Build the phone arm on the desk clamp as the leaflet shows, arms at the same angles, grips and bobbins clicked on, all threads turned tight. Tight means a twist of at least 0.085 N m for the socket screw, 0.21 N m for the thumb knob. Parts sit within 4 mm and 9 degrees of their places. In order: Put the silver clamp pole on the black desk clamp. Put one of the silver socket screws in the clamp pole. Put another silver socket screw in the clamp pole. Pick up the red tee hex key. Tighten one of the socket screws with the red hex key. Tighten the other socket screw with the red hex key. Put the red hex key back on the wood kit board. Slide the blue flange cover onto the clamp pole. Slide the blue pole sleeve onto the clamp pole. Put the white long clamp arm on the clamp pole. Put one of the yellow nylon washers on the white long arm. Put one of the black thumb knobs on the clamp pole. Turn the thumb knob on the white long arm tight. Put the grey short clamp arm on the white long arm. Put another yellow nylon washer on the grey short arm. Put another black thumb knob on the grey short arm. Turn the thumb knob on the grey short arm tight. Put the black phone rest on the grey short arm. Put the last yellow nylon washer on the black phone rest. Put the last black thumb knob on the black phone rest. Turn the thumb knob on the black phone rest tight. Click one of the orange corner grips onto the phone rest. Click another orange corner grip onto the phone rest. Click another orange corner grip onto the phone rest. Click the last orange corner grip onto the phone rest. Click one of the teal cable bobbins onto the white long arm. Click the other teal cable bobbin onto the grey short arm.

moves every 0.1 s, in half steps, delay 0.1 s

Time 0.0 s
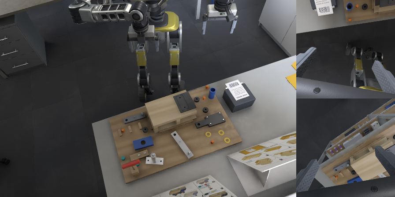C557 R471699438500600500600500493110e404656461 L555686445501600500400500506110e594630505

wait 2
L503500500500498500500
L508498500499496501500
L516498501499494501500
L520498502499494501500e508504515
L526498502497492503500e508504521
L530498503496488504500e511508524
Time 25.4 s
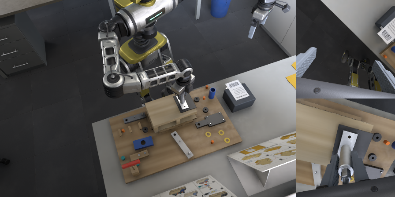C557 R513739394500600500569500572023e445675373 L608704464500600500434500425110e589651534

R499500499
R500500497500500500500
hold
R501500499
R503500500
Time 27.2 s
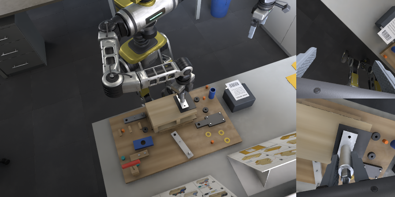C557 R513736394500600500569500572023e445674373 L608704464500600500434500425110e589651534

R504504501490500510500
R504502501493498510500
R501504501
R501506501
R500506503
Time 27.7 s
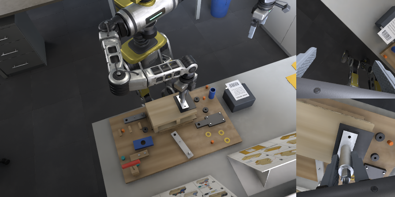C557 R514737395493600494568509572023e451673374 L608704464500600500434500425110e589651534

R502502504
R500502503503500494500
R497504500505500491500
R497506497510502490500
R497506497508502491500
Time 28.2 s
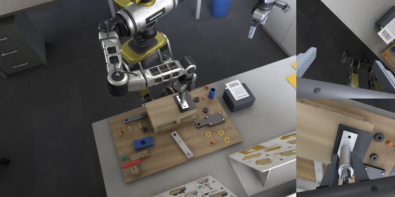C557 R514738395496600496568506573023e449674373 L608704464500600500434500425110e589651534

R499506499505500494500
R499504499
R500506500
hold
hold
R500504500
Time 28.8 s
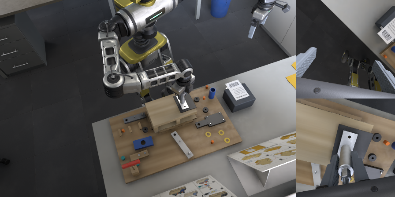C557 R513739394500600500569500573023e445675373 L608704464500600500434500425110e589651534

R500502497
R501500499
hold
R501500501
hold
R500500503
hold
R499500501
R497500500
R497500497
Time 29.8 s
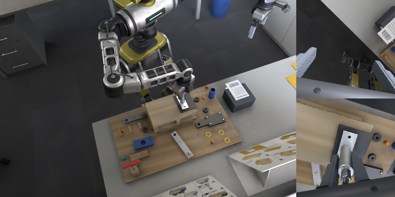C557 R513739394500600500569500573023e445675373 L608704464500600500434500425110e589651534

R500500497
hold
R504500498
R503500500
R504502501
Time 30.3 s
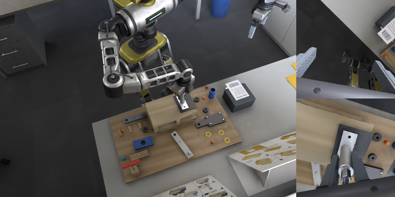C557 R513739394500600501569500573023e445675373 L608704464500600500434500425110e589651534

R501502501
R499504501
hold
hold
R500492500e500490500 Le500502500
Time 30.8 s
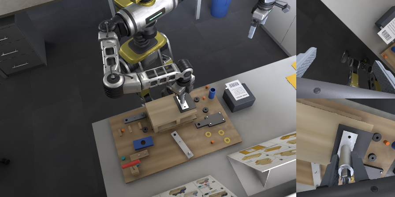C557 R513739394500600500569500573023e445675373 L608704464500600500434500425110e589651534

R499482501e500486500
R500484500e497488500
R500494500
hold
hold
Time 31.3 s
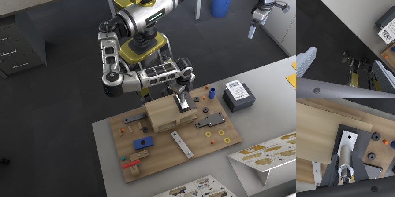C557 R513737394500600501569500573023e445673373 L608705464500600500434500425110e589652534

R501500501496500504500
R503502503492500509500
R504502501490500510500
R504504501493500507500
R501506501496500504500
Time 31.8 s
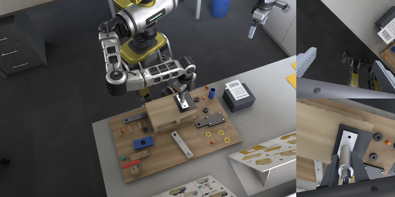C557 R514737395495600496569507572023e449672374 L608704464500600500434500425110e589652533

R499508501
R500504503
R502502504
R500502503504500496500
R499504499507500493500
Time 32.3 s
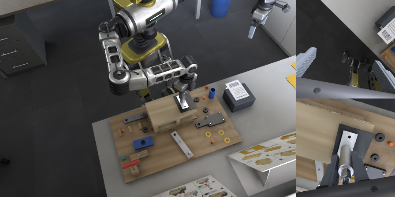C557 R514738395493600494568509572023e451673374 L608704464500600500434500425110e589652533

R497506497508500488500
R497506497507500490500
R499504499505502494500
R499504499
hold
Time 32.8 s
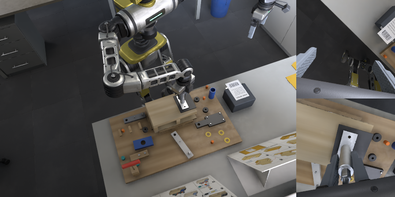C557 R513739394500600500569500573023e445674373 L608704464500600500434500425110e589652534

R500506500
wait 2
R501504499
R500500497
R501500499
hold
R501500501
hold
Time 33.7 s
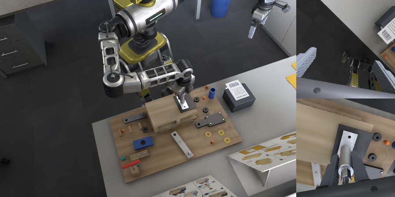C557 R513739394500600501569500572023e445674373 L608704464500600500434500425110e589652533

R500500503
R499500504
R499500501
R497500500
R497500497500500500500
R498500496
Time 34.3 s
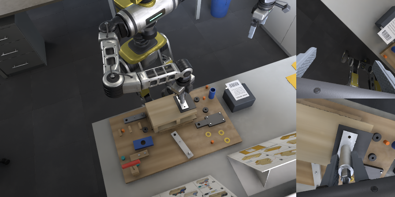C557 R513739394500600500569500572023e445674373 L608704464500600500434500425110e589652534

R501500496
R504500498
hold
R504500501
R501502501
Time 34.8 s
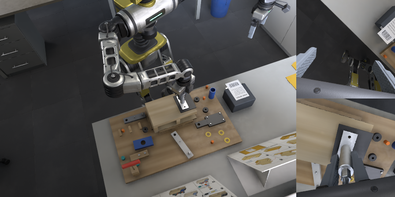C557 R513739394499600500569500572023e445674373 L608704464500600500434500425110e589652533

R500504500
hold
hold
R500492500
R499482501
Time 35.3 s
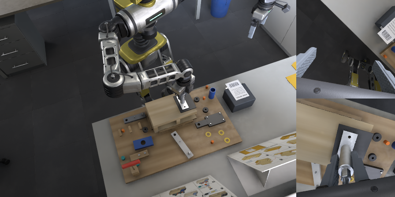C557 R513739394500600500569500572023e445674373 L608704464500600500434500425110e589652533

R499482501
hold
hold
hold
R503502500496500504500
R504502501492500509500
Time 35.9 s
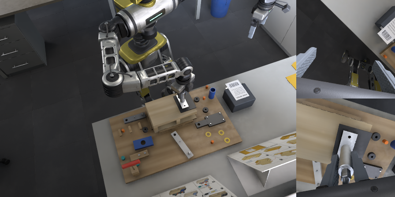C557 R513736394500600500569500572023e445673373 L608704464500600500434500425110e589652533

R504502501490500510500
R503502503493500507500
R501506501
R500508500
R500506503
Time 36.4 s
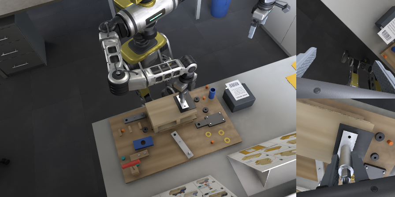C557 R514737395493600494569509572023e451673374 L608704464500600500434500425110e589652533

R502502504
R500502503503500497500
R497504500507500493500
R497504497510500490500
R497504497508500491500
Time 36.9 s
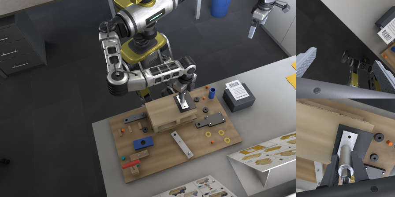C557 R514738395495600496569507572023e449674373 L608704464500600500434500425110e589652533

R497504497
R499504499500500497500
hold
hold
R500506500500500500500
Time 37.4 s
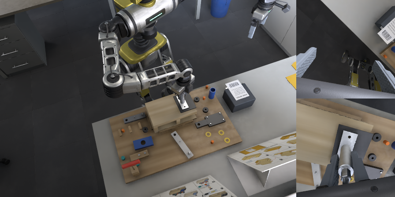C557 R513739394500600501569500572023e445675373 L608704464500600500434500425110e589652534

hold
hold
R499506499500500500515
hold
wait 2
R500490500
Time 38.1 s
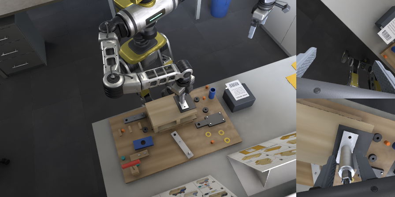C557 R513739394500600501569500572038e445675373 L608704464500600500434500425110e589652534

R500474500
R501450499
R500424500
R499408499500502500500
R494410495500504500500e492454503
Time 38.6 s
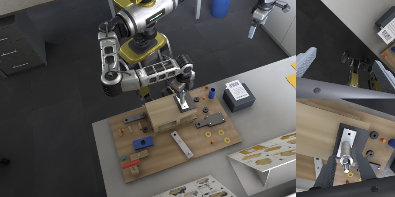C557 R513729394500600500569500572038e444671373 L608704464500600500434500425110e589652533

R485434481500512500486e482464502
R472470465501524501500e466484498
R458510452503538503500
R449542438503548503500
R443560432504552501500
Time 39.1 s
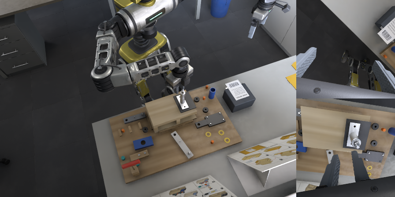C557 R507716387500600501581499559024e437664373 L608704464500600500434500425110e589652534

R440562430504552501500
R440562430501552501500
R443562430501552501500
R441564431504552501500
R440564430503552500500
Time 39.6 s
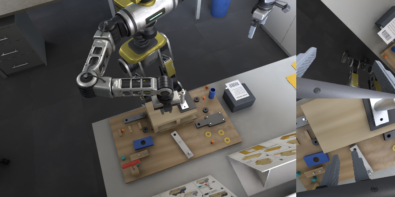C557 R491733369500600505599499514024e420673373 L608704464500600500434500425110e589652534

R443562430503552500500
R443560430503552500500e471512508
R443562430503554500500
R444560428501554499500
R444562434501550499500
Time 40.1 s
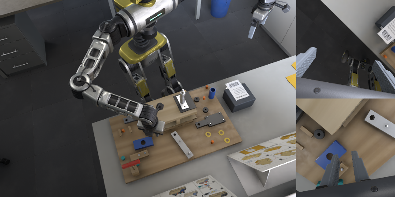C557 R476750350503600508594500465024e411678376 L608704464500600500434500425110e589652534

R452560441501542499500
R465550456501532499500
R479538472500520500500
R490524488500510500500
R496510496500504500500
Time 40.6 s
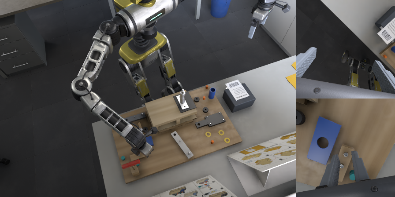C557 R464764336507599508576500435024e410684376 L608704464500600500434500425110e589652534

hold
hold
R500486500500500500540
R500470500500500500540
R500450500500500500534
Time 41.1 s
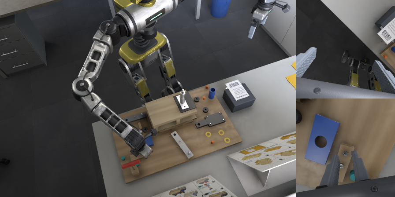C557 R464765335507599508574500433024e410684376 L608704464500600500434500425110e589652534

R500434500
R500420500
R500412500
R500416500
R500426500
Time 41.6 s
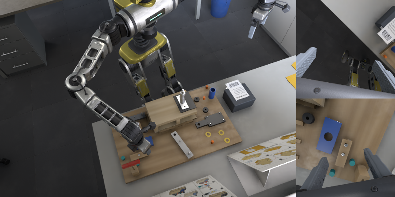C557 R463746335507599508574500433070e406678377 L608704464500600500434500425110e589652533

R501446501e497480503
R503464500e499484501
R500484500e499492501
hold
R499500499
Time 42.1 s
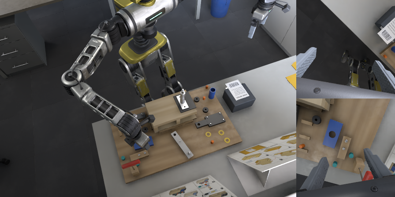C557 R464733335507599508574500433070e405674378 L608704464500600500434500425110e589651534

hold
R500502500500500500460
R501512501500500500460
R500528500500500500460
R500548500499500501490
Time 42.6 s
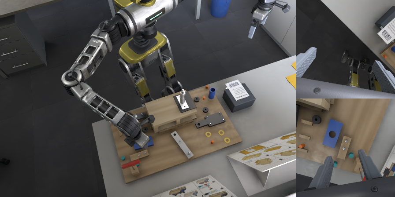C557 R464734335507599508574500433034e405674378 L608704464500600500434500425110e589652534

R500566500
R503580500
R501588499
R500586500
R500574500
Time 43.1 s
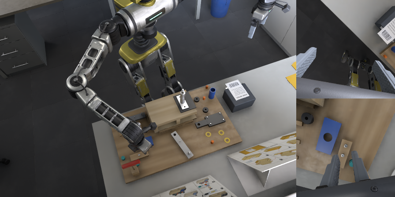C557 R464752335506600508574501433024e407680377 L608704464500600500434500425110e589652534

R500554500499500499500
R500534500
R500516500
R500506500
hold
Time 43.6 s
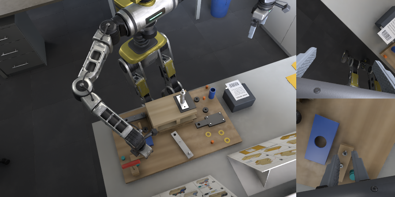C557 R464765335507600507574500433024e410685376 L608704464500600500434500425110e589652534

hold
R499506501
R499514501501500499500
R497516500
R499514499
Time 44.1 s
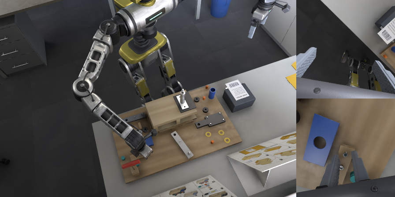C557 R464767336507599508574500433024e410685376 L608704464500600500434500425110e589652534

R500510500
hold
hold
R500500500500500500497
R500500500500500500497
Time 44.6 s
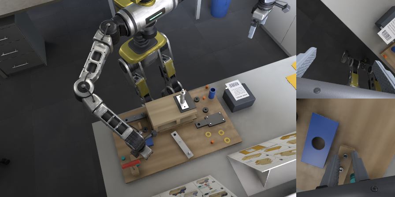C557 R463769335507599508574500433022e411686376 L608704464500600500434500425110e589652534

R500500500500500500497
hold
R500500500500500500497
hold
R500500500500500500497
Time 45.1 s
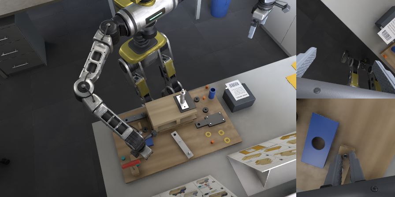C557 R463769335507599508574500433015e411686376 L608704464500600500434500425110e589652534

hold
R500500500500500500497
hold
R500500500500500500497
hold
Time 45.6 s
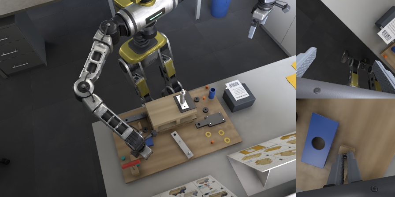C557 R463769335507599508574500433008e411686376 L608704464500600500434500425110e589652534

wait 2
R500496500
R500490500e499490499
R500482500e496486499
R500474500
R500458500
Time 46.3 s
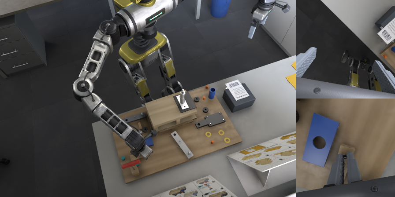C557 R464767335507599508574500433008e410685376 L608704464500600500434500425110e589652534

R503446503500498500500
R515440514500494500500
R528442529500488500500
R548454545500482500500
R564470560501476501500
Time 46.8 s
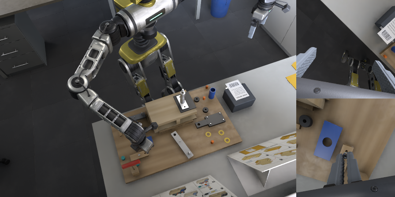C557 R466755337507599508576500435008e407680377 L608704464500600500434500425110e589652533

R573480571501472501500
R576484574500472500500e539488488
R574486576500472500500e548490487
R577486576500472500500
R577488576501470499500
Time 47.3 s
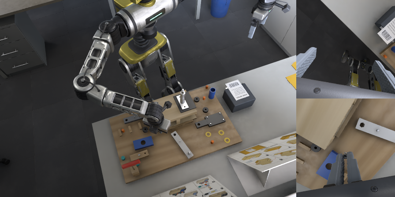C557 R486747357504599509591500458008e416677374 L608704464500600500434500425110e589652533

R577486576501470499500
R576484577500470500500
R574484573500472500500
R567492566501476499500
R555500555501480499500e562498504
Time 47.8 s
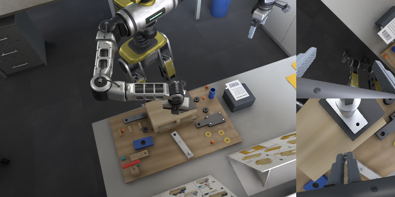C557 R507743377502599510599500484008e434677372 L608704464500600500434500425110e589651534

R536508537500486500500
R522510521500492500500
R509508508
R503502503
hold
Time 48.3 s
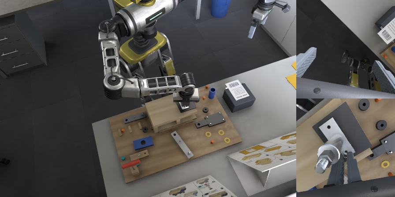C557 R516744386501599510600500495008e445678373 L608704464500600500434500425110e589652534

hold
R500502500
R501506499
R501512499
R501514501
R500512500
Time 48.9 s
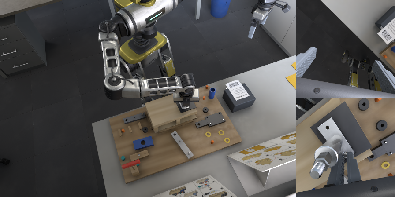C557 R516746386501599511600500495008e445678373 L608704464500600500434500425110e589652534

R500508500
hold
R500502500
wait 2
R500500500500498500516
hold
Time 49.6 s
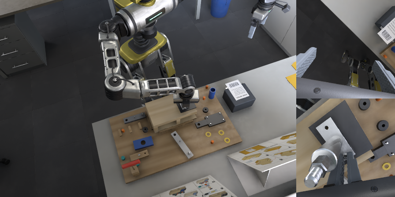C557 R516747386501599511600500495008e445679373 L608704464500600500434500425110e589652534

hold
hold
R500492500
R500476497
R497460492500508500500
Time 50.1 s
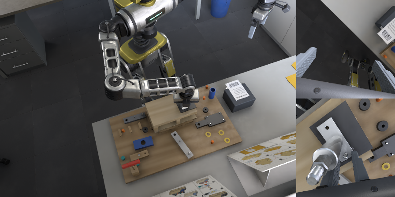C557 R516746386501599511600500496024e445679373 L608704464500600500434500425110e589652534

R491450486500518500500
R481460479500538500500
R469480468500562500500
R459500462500582500500
R452516455500594500500e436500498
